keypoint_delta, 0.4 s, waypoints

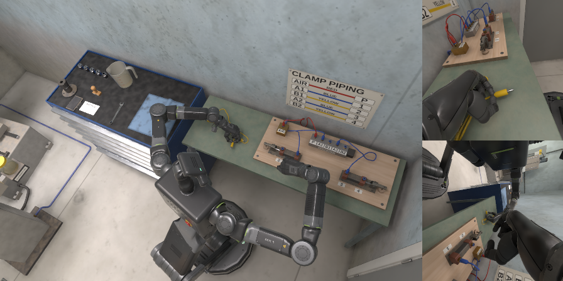R 143 1377 565, 7 79 61, -99 0 12, 11, tips 18 28 106, 17 66 108, 7 44 74, -10 40 66, -21 39 60. L -133 1605 825, -4 93 -36, -99 0 11, 0, tips 18 -38 106, 19 -51 108, 6 -45 62, -10 -42 56, -22 -42 51. Base. Camera 1594, -15 87 46, 99 16 0

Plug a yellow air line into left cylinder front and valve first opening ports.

R500500500504500499495500500t500500500i500501500m500500500r500500500l501500499 L493340480530517579529513573t501489494i502511493m500501501r500500500l501501501 B500500500
